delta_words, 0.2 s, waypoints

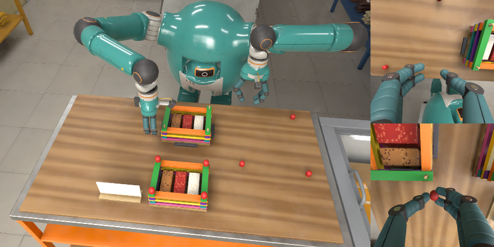R -109 749 657, 0 100 0, -3 0 -100, 9, tips 0 -13 145, 12 15 146, -12 12 146. L 225 690 739, 0 100 -1, -100 0 10, 31, tips 0 25 146, 12 -23 147, -12 -23 147. Base. Camera 839, 0 74 67, 100 0 0

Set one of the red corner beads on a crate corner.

R right 28 up 25 away 13 tipaway 1 cw 4 close 9t500502499i500496499m500498500 L down 1 close 1t500500500i500500500m500500500 B500500500
